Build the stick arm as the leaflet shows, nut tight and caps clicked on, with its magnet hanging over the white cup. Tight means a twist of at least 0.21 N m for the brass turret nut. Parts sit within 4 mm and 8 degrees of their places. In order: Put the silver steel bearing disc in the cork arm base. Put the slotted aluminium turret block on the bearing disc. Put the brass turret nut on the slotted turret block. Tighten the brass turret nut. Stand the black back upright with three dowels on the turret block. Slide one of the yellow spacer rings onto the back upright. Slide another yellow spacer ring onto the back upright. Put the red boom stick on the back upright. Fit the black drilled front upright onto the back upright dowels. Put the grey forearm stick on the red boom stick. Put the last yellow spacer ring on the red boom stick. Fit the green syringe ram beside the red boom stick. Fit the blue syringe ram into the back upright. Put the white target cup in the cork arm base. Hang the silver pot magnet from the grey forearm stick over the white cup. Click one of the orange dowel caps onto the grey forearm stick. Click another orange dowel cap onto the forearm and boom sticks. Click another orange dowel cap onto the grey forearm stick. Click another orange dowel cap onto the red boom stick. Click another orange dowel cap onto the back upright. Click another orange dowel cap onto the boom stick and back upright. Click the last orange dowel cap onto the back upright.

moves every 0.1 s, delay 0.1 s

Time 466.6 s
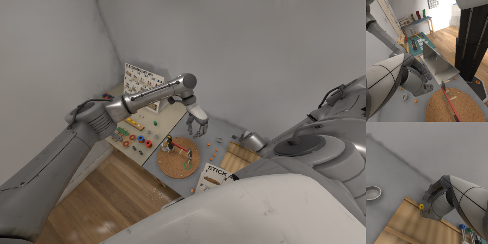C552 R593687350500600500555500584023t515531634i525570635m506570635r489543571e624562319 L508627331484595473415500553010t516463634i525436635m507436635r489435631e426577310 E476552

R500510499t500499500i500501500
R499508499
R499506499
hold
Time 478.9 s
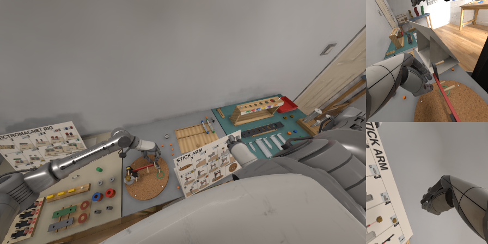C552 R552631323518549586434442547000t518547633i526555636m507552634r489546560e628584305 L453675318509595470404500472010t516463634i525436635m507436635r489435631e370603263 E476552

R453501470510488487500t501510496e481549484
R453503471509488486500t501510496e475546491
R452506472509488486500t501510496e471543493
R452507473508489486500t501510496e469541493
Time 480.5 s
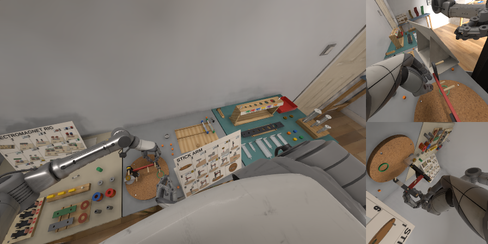C552 R475658288489503599402519489000t518547633i526555636m507552634r489546560e577643283 L453675318509595470404500472010t516463634i525436635m507436635r489435631e371603264 E476552

R464532498504493482500t501510496
R467529502504492482500t501510496
R471524508504491483500t501510497
R476518514503492485500t501510497
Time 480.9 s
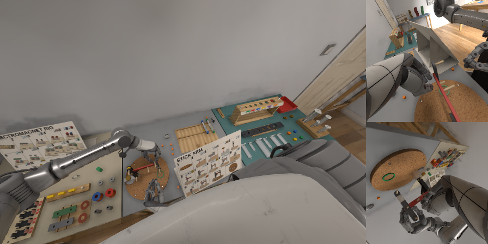C552 R457673288479499598414548482000t518547633i526555636m507552634r489546560e561647282 L453675318509595470404500472010t516463634i525436635m507436635r489435631e371603264 E476552

R485509520501495492500t501510496
R492502520499497497500t501510496
R498499511t501510496
Rt501510496
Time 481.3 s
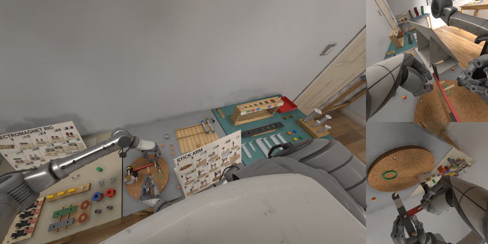C552 R451677295473500596421558478000t518547633i526555636m507552634r489546560e558646286 L453675318509595470404500472010t516463634i525436635m507436635r489435631e371603264 E476552

R501499499t501510496
Rt501510496
Rt501510496
Rt501510496
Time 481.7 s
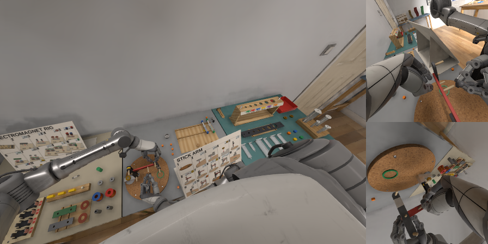C552 R451676296473500596422558477000t518547633i526555636m507552634r489546560e558646287 L453675318509595470404500472010t516463634i525436635m507436635r489435631e371603264 E476552

Rt501510496
Rt501510496
Rt501510496
Rt501510497
R502500500t501510497e499499504 L502500500
R503500500t501510496e499499504
Rt501510496
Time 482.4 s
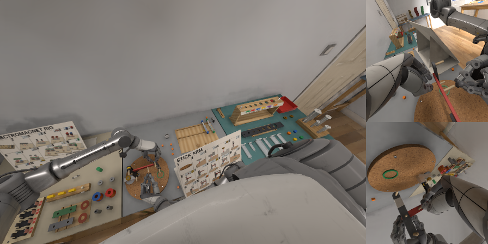C552 R451677296473500596421558477000t518547634i526555636m507552634r489546560e558646288 L454676318509595470404500472010t516463634i525436635m507436635r489435631e371603264 E476552

Rt501510496i498494497
Rt501510496
Rt501510496
R504497491499500501500t501510496
R508491479496500502500t501510496
R511478480492497504500t501510497
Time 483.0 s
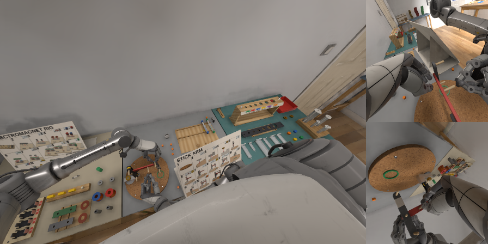C552 R452676295473501596421557477000t518547633i526556635m507552634r489546560e559646287 L454676318509595470404500472010t516463634i525436635m507436635r489435631e371603264 E476552

R510461493489495507500t501510497e521493515
R508451508489493510500t501510496e522488528
R506448517489493512500t501510496e522484534
R508451524489493511500t501510496e523480537
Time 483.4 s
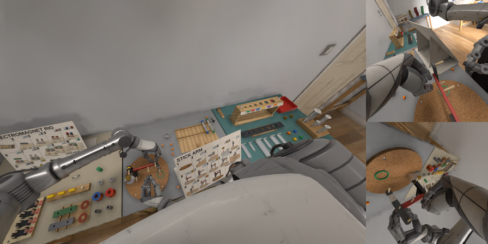C552 R455662291465512593418545464000t518547634i526556635m507552634r489546560e567644292 L454675318509595470404500472010t516463634i525436635m507436635r489435631e371604264 E476552

R512455530488494510500t501510496e527474541
R517462535486495508500t501510496e532468543
R521470540484495505500t501510496e537460544
R524479543483496503500t501510496e541452542
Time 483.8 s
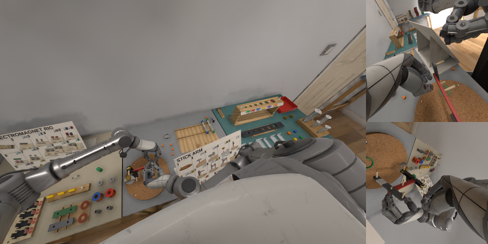C552 R459644303455524586417525449000t518547633i526556635m507552634r489546560e579633308 L454676318509595470404500472010t516463634i525436635m507436635r489435631e371603264 E476552

R526486545483497501500t501510496
R528493546483498498500t501510497
R528498545483498497500t501510497
R528502545483499496500t501510496
